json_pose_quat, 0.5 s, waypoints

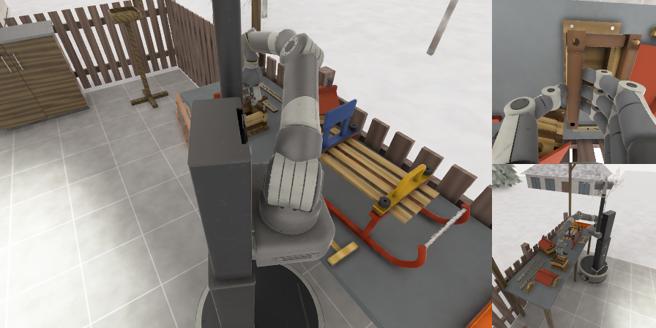R 55 738 195, -1 4 -100, -41 91 4, 17, tips 0 -21 175, 30 19 178, 0 19 178, -30 20 178. Base. Camera -82 -394 867, 7 72 -69, 99 -11 -2
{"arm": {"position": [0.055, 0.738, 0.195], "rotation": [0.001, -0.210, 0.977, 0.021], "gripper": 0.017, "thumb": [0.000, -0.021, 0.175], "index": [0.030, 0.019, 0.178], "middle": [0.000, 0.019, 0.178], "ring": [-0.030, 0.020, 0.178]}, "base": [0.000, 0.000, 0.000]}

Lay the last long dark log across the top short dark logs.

{"arm": {"position": [0.055, 0.738, 0.165], "rotation": [0.000, -0.206, 0.978, 0.021], "gripper": 0.003, "thumb": [0.000, 0.004, 0.163], "index": [0.030, 0.005, 0.173], "middle": [0.000, 0.005, 0.173], "ring": [-0.030, 0.006, 0.173]}, "base": [0.000, 0.000, -0.001]}
